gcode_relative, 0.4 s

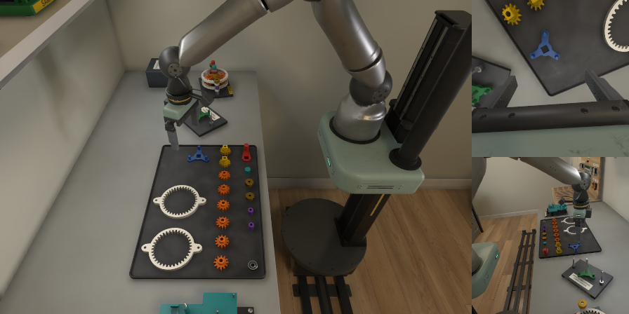R 587 103 102, 0 0 -100, 38 92 0, 110. Base. Camera 441 762 662, 0 -71 -71, -100 0 1

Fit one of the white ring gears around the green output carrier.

G91 G1 X2.3 Y94.5 Z-21.2 A-0.3 B0.1 C12.2 S109.6
